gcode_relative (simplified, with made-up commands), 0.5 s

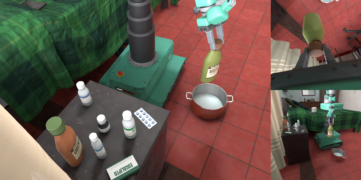R 218 443 621, 18 41 -89, -91 42 0, 38. Camera 931 497 1140, -55 -35 -76, -45 89 -8

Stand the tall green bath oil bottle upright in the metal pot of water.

G91 G1 X-98.1 Y43.2 Z-58.6 A-0.5 B-0.4 C12.3 S35.0
